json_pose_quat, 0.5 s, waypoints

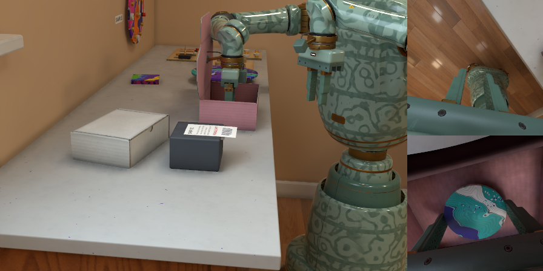R 525 -81 880, 0 0 -100, -61 -79 0, 95. L 485 237 981, 0 1 -100, -1 -100 -1, 30. Base. Camera 1333 1134 1285, -48 -81 -32, -86 50 3
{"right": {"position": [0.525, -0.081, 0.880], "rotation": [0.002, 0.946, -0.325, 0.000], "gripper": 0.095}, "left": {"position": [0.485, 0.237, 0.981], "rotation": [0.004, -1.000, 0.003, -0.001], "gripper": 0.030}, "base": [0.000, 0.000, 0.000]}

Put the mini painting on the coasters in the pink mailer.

{"right": {"position": [0.524, -0.082, 0.891], "gripper": 0.110}}
